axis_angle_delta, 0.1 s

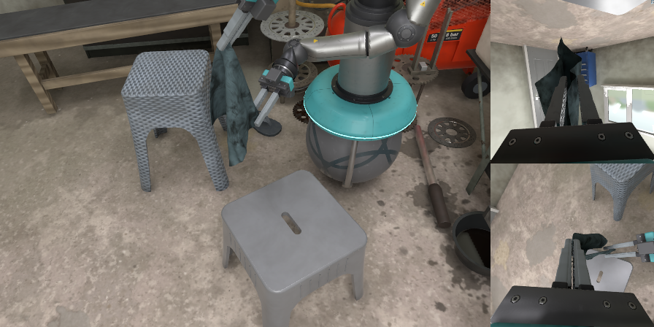R 500 -68 759, 35 -47 -81, -90 7 -43, 2. L 452 -49 534, 93 16 -33, -17 98 -1, 18. Camera 962 473 1158, -45 -51 -73, -69 72 -8

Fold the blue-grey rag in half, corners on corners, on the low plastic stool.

right position: 0.0 0.0 0.0; rotation: 0.43 0.04 -0.90 0.1; gripper: 0.0
left position: -0.8 -0.1 0.3; rotation: 0.26 0.94 0.21 0.1
